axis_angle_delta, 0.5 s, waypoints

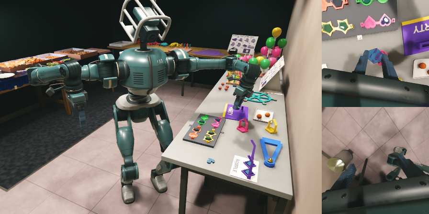R 356 -386 920, 0 0 -100, -97 -24 0, 100. L 386 402 864, -20 -8 -98, -38 92 1, 31. Base. Camera 1225 -365 1349, -84 33 -42, 36 93 1

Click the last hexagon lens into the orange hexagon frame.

right position: 0.0 0.0 0.0; rotation: 0.73 -0.56 0.38 0.1
left position: -1.1 -12.3 -1.6; rotation: -0.01 0.00 -1.00 36.7; gripper: 0.1
base: 0.0 0.0 0.0
